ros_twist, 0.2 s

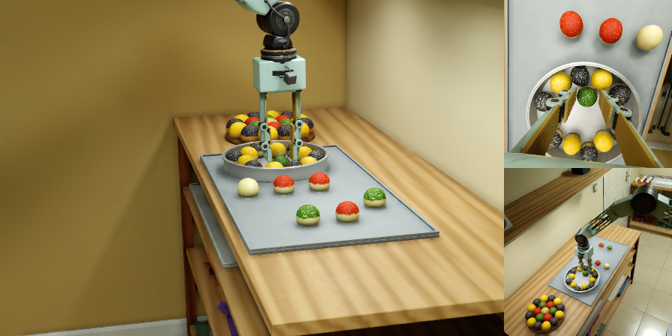R 975 200 71, 1 0 -100, -100 -2 -1, 52. Base. Camera 520 -1830 630, 18 94 -28, 98 -19 -2

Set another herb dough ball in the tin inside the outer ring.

twist: {linear: {x: -0.005, y: -0.124, z: 0.089}, angular: {x: 0.02, y: 0.01, z: 0.48}}
gripper: {position: 0.063}
cmd_vel: {linear: {x: 0.000, y: 0.000}, angular: {z: 0.00}}
